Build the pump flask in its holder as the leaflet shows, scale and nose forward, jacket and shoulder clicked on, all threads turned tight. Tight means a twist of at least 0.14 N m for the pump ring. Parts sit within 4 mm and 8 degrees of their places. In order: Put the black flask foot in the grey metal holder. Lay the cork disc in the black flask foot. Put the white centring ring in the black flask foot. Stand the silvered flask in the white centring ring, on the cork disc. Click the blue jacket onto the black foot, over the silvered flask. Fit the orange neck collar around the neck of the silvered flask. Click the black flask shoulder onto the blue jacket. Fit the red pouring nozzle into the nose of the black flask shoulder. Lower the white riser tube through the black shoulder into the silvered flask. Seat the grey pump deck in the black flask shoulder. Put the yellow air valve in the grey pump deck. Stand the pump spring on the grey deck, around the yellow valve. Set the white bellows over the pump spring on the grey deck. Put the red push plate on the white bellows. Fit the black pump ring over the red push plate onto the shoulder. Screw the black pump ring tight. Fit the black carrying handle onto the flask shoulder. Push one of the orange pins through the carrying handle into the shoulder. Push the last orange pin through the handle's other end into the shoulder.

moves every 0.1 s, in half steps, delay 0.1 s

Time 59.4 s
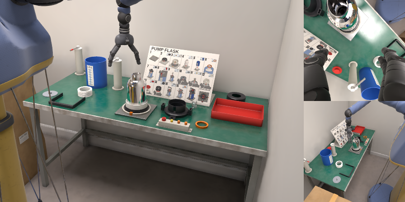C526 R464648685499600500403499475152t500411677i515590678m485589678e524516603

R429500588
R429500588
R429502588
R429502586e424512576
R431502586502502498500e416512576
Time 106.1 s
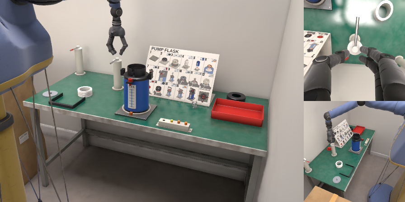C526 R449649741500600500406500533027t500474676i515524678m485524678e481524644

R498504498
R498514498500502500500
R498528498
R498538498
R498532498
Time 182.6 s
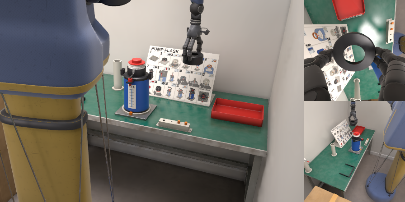C526 R564630675501600501444501417112t500431677i515565678m485566678e602511578

R395468478500468502500
R395470478500468502500e488480529
R393468476498468502500
R393468476498468502500
R393470476498470502500
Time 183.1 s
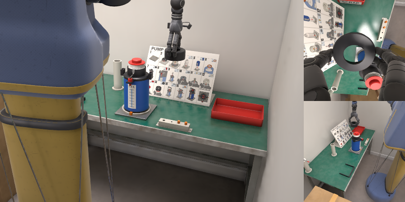C526 R537623668501600501471501404112t500431677i515565678m485566678e599506585

R393472478498470502500e479478549
R393474476498468502500e475476555
R391478476500466502500e471474557
R391482476500466502500e465480564
R391488476498468500500e462484572
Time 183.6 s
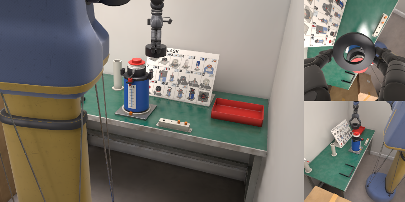C526 R509617662500600501500501400112t500431677i515565678m485566678e592499600

R393494476498468502500e458490574
R405510479498472502500e462498568
R423522482500478502500e463508560
R453528487500486502500
R482524495
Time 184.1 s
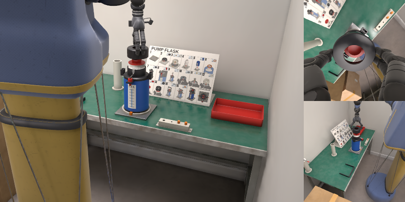C526 R485619657501600500525500403112t500431677i515565678m485566678e580496621

R498514496
R500504498
hold
hold
hold
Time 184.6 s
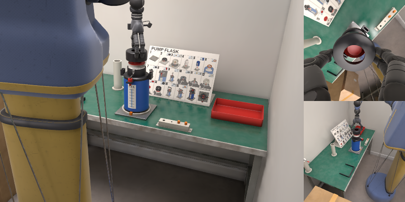C526 R485622656500600500526500403112t500431677i515565678m485566678e579498623

hold
hold
hold
hold
hold
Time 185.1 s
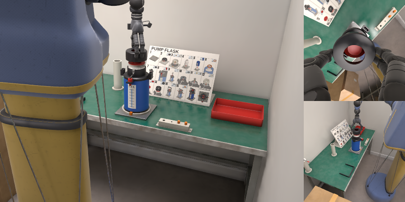C526 R485622657500600500526500403112t500431677i515565678m485566678e579498623

R496508500
R496520498
R498534498
R500542498
R498540498e502526504
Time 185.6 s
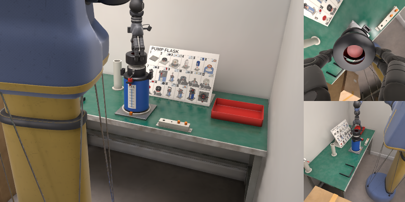C526 R485628657500600500526500403112t500431677i515565678m485566678e579502625

R496530498
R496522498
R498518496
R498508498
hold
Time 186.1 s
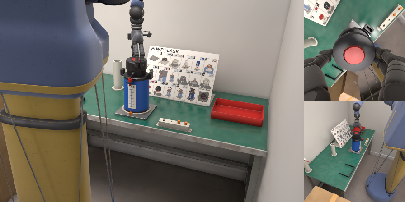C526 R485636656500600500526500403112t500431677i515565678m485566678e578507627

R496500498
hold
R496500498500506500500
R496500498500540500500
R496500498500576500500e508508492
R496500498500594500500
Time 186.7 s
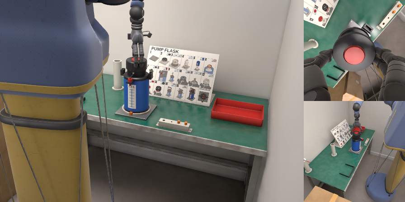C526 R485636657500600500514500401112t500431677i515565678m485566678e578508627

R496500498500596500500e504510494
R496500498500596500500
R496500498500596500500e504510494
R496500498500596500500
R496500498500596500500e508508492
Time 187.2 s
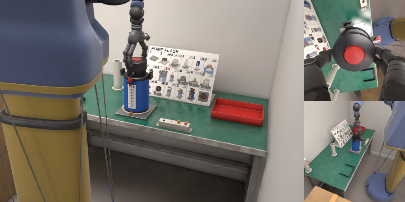C526 R485636657500600500433500426112t500431677i515565678m485566678e579509626

R496500498500596500500
R496500498500596500500e508510492
R498500498500596500500
R498500498500596500500e504508494
R498500498500596500500
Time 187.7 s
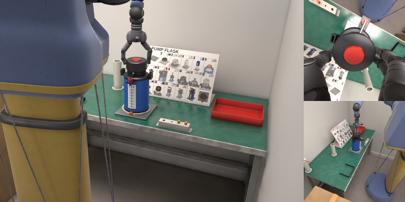C526 R485636657500600500400500507112t500431676i515565678m485565678e579511626

R498500498500596502500e507506490
R498500498500596502500
R496500498500596500500
R496500498500596500500e504514494
R496500498502596500500
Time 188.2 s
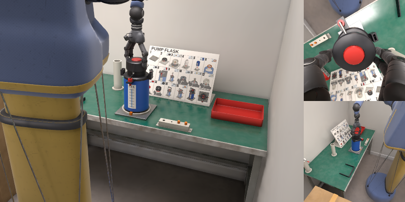C526 R485636657500600500443500582112t500431676i515565678m485565678e579512626

R498500498502586500500t500509501i500494501m500493501e509508490
R498500498500552500500t500503500i500498500m500498500
R496500498500518500500t500499500i500501500m500501500
Rt500498500i500502500m500502500
Rt500497500i500503500m500503500
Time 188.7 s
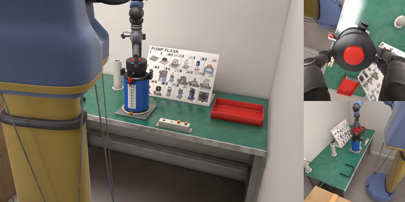C526 R485637657501600500499500600114t500429676i515566678m485566678e579513627

Rt500496500i500505500m500504500
Ri500506500m500505500
Rt500499500i500504500
hold
hold
R498496498500492500500
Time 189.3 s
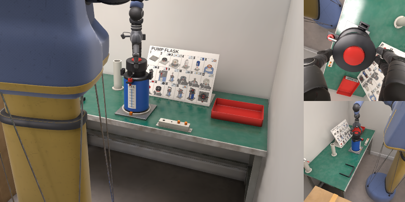C526 R485637657501600500498500600124t500426676i515572678m485572678e579513627

R498496498500458500500
R496498498500422500500e506496492
R496498498500408500500
R496496500500406500500
R496498498500406500500e502498494
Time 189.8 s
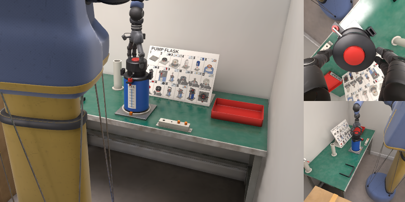C526 R485637657500600500453500588124t500426676i515572678m485572678e579512626

R498498498500406500500
R498496498500406500500
R498496498500406498500e504496496
R496498498502406498500
R496498498500406500500e500496496
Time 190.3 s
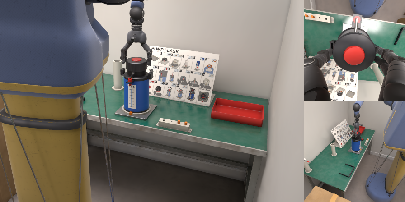C526 R485637657500600500402500519124t500426676i515572678m485572678e579511626

R498500496500406500500
R498496498500406500500e504496492
R496496498500406500500
R496498500500406498500e500494500
R498498498500406498500
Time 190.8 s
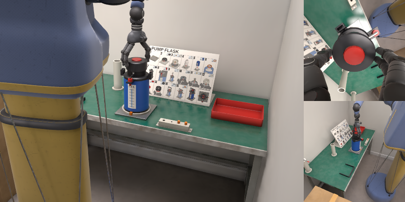C526 R485637657499600500423499436124t500426676i515572678m485572678e579510626

R498496498500406500500e502494494
R496496498500406500500
R498498498500406500500
R498498498500406500500e504496494
R498498498502406500500
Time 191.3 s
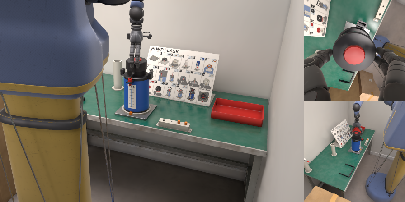C526 R485637657500600499501499400124t500426676i515572678m485572678e578508627

R496498498502406500500e504494494
R496498498500406498500
R498496500500406498500
R498498498500406500500e502496494
R498498498500406500500
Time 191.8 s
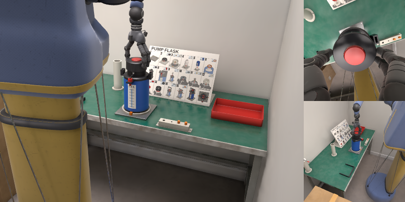C526 R485637657500600500578499437124t500426676i515572678m485572678e577506628

R498496498500406500500
R498496498500406500500e502496494
R498498498500406500500
R496498498500406500500
R498498498500406498500e504496496
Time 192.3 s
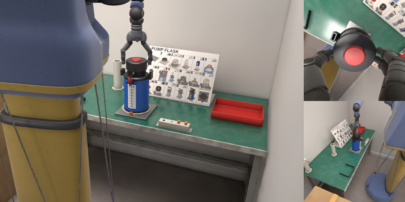C526 R485637657500600500598500521124t500426676i515572678m485572678e577504628

R498496500500406498500
R496496500500410500500e504494494
R496498498500442500500
R498498498500478500500
hold
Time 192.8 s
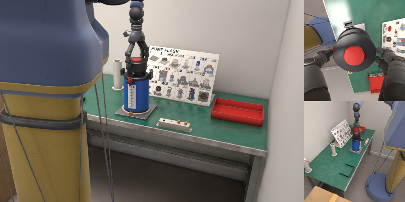C526 R485637657501600500555500583124t500426676i515572678m485572678e576503629

hold
Rt500506500i500496500m500497500
Rt500514500i500488500m500488500
Ri500488500m500488500
Rt500498500i500500501m500501500
